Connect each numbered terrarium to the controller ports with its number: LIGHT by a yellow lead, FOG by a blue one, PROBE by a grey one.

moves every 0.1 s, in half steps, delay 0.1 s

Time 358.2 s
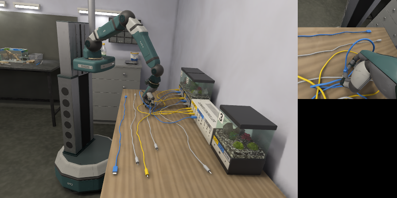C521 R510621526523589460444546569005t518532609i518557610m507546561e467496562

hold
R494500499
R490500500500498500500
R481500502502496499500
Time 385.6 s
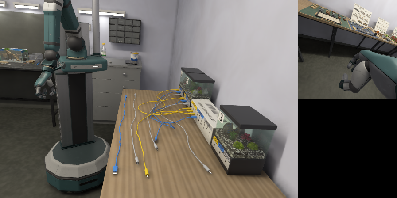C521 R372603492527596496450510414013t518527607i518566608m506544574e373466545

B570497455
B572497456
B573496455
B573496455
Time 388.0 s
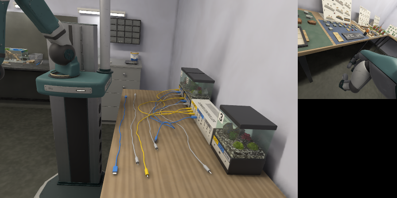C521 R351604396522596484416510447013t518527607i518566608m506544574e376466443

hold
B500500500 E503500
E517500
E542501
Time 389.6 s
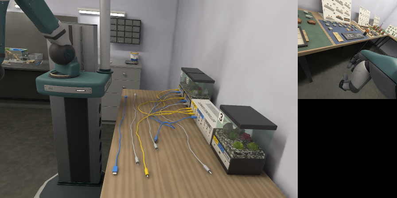C521 R350604396522596483416510447013t518527607i518566608m506544574e376466443

hold
hold
hold
hold
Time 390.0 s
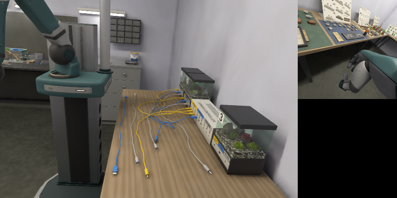C521 R350604396522596483416510447013t518527607i518566608m506544574e376466443

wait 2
R514500491501492502500t499497500i499503500
R533502479501482504500
R563504466502468508500
R586506454504454511500
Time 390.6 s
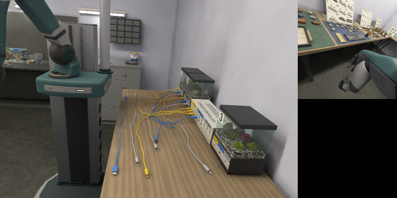C521 R354604394521597485419509442016t517525606i517568608m506544574e378466442

R606506452502446514500
R619506452500442515500
R628506460500440515500
R630506467500440515500
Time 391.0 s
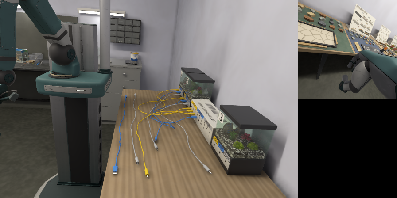C521 R374605386515599494445504417017t517525607i517569608m506544574e386467435

R633504477498442513500
R635504483498442513500
R636502493498442513500
R635500502495444512500
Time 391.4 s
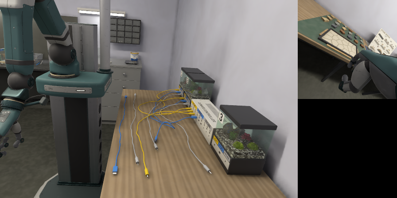C521 R399606381505600499485500401017t517525607i517569608m506544574e399468431

R634500514495446510500
R635502523495448510500
R634500531494448508500
R632500538494448508500
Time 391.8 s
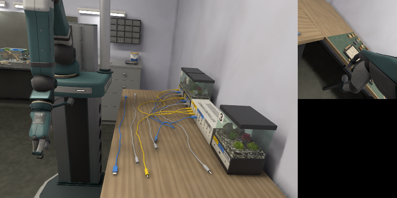C521 R426606383497600496525497403017t517525607i517569608m506544574e412469431

R626500548494448508500
R622500556494448508500
R619500565492448507500
R615500571492448507500
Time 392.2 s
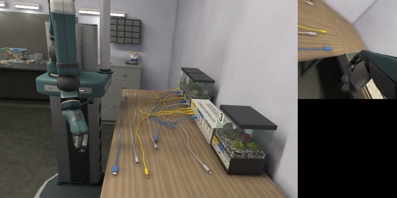C521 R451606392492599489559496420017t517525607i517569608m506544574e425469436

R609500579491448505500
R605500587491448505500
R598502593491448505500
R595504596489448506500
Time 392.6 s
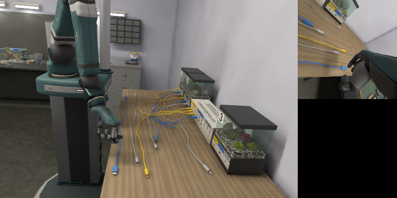C521 R472606407493598479585495448017t517525607i517569608m506544574e437469443

R594510592487446504500
R597518589485446505500
R601526581482448503500
R601532575482450503500
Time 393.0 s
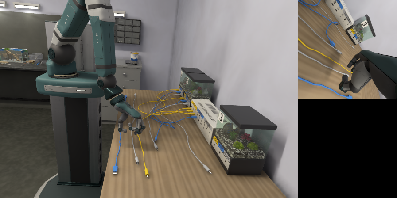C521 R492608424499595468599496485017t517525607i517569608m506544574e448472451

R599536569482452503500
R591532564484458501500
R568524550487470500500
R544514532492480500500
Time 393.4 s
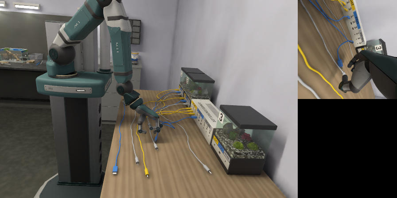C521 R512615437509590456598499519017t517525607i517569608m506544574e461480458

R522508518496490499500
hold
R504500505
hold
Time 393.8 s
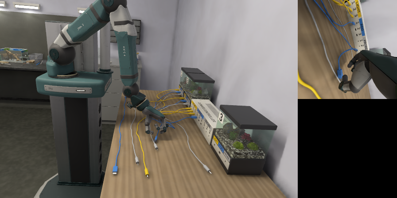C521 R518617442513588454596500528017t517525607i517569608m506544574e465483460

hold
hold
R503512497t500502499i500497499
R507524496t501507498i501493497m500500498
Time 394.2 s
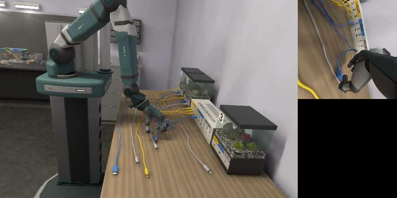C521 R519617442513588454596500528017t517525607i517569608m506544574e465483461

R509532495t501503499i501497499m500500499
R505532496t501507498i501493497m500500497
R502526499t500498501i500502501m500500501
R500518500
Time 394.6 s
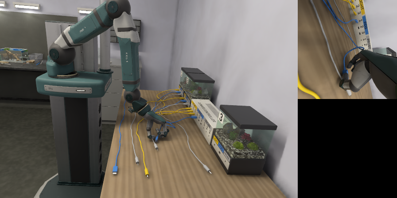C521 R520624441513588454596500528008t518530605i518563606m506544572e469489459

R500512500i499504502
hold
Rt500497501i499503502
Rt500497502i499504503
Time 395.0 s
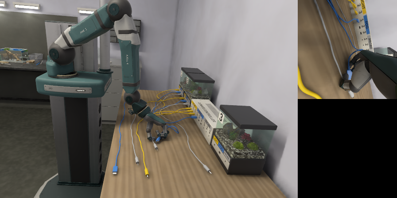C521 R520625441513588454596500528010t517529605i518564606m506543574e470491459

Rt500497502
Rt501497502i499505503
hold
Rt501496502i499505503
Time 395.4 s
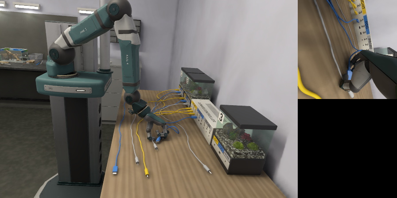C521 R520625441513588454596500528011t517528606i518565607m506544574e470491459

Ri499505503
Ri499505503
Ri499506503
hold
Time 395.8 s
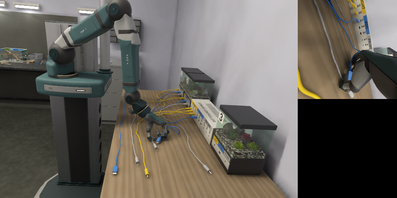C521 R520625441513588454596500528013t517527606i517566607m506544574e470490459

Rt501503501i500497502
Rt501504500i500496501
hold
R497510499t501504500i501495500
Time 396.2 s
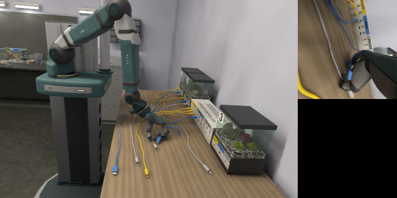C521 R521625441514588454596500528011t517529607i517565608m506544574e470490459

Ri501495500
Rt501500500
Rt501497500i501496501
Ri500496501
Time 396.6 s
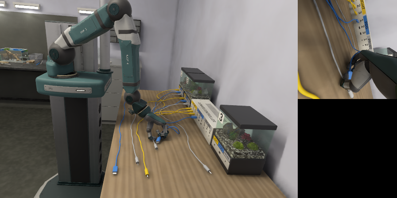C521 R521625441514588454596500528007t517530606i518561607m506544574e470491459

Ri500496501
Ri500496501
Ri500496501
Ri500496501
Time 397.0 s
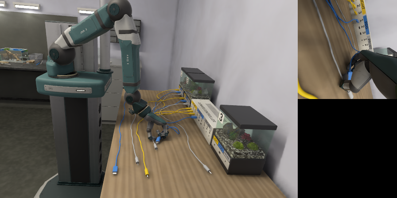C521 R521625441514588454596499528008t517528606i518558607m506544574e470491459

Ri500501501
Rt501508497i501494497m500500499
Rt502518492i503486491m500500497
Rt503524487i504480486
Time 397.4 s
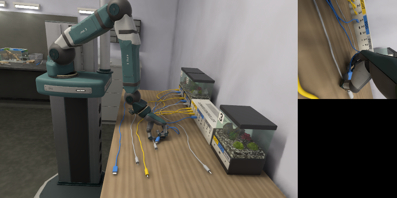C521 R521625441514588454596500528003t517531605i519555606m506544573e470491459

Rt503520489i504483489m500500497
Rt503517491i503485491m500500497
Rt503517491i503484491m500500497
Rt500498504i499501504m500500504
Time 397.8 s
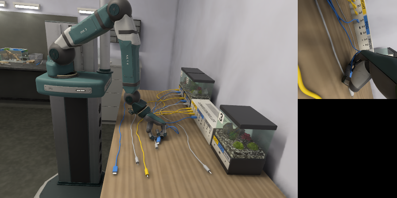C521 R520625441513588454596500528000t518539603i520550604m506544569e470491459

Rt500501503i500499503
Rt500503502i500498501
hold
hold
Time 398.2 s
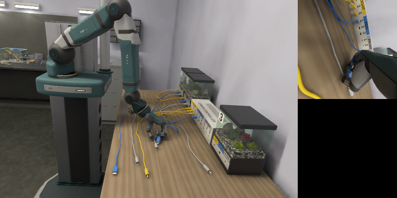C521 R520625442514588454596500528000t517538606i520549606m506543574e470490459

R501506496t500501500i499503501
R501504497t500487500i497521501
Rt500482500i497527500
R499500498t500482500i497527499
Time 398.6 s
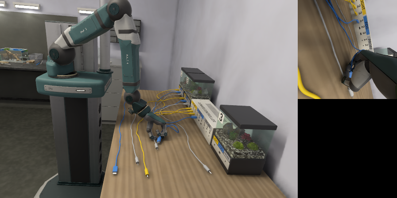C521 R520625442513588454596500528002t517534606i519558607m507544574e470490459

R497494499t500485500i498519499
R497484499i499505500
R497472499t500497500i500494501
R496466499t500505500i501490502
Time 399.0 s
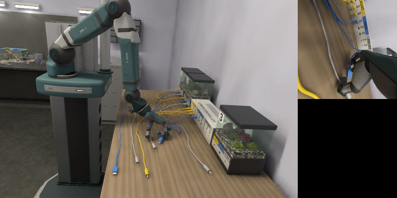C521 R520623441513588454596500528030t517517606i516580606m506544574e469489459

R493470498t500506500i501492501
R493480498t500506500
R496490499
hold
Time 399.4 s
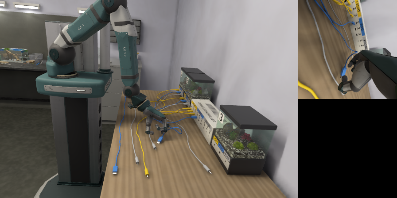C521 R519617441513588454596500528019t517523606i517570608m506544574e465484460

hold
hold
R501500497508510500500t500499500
R505500496518520498500t500501499i501497499
R507500496529532497500t500501500i500499500
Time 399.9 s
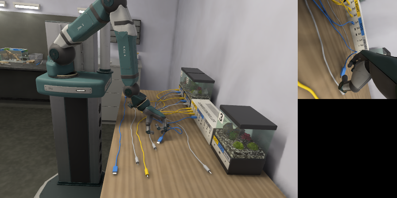C521 R519617441512589456597499525018t517524606i517570608m506544574e465483460

R509500495537540497500t500503499i500496499m500500499
R508500493539546496500t500500501i500501501m500500501
R508502491539548496500
R508502491538548494500i500502501m500500501
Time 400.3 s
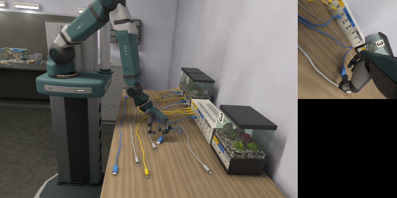C521 R521617441505597477600495497015t517526606i517567607m506544574e464483459

R508502493538548494500
R506506494534544496500
R505512494529538497500
R503522495518524498500
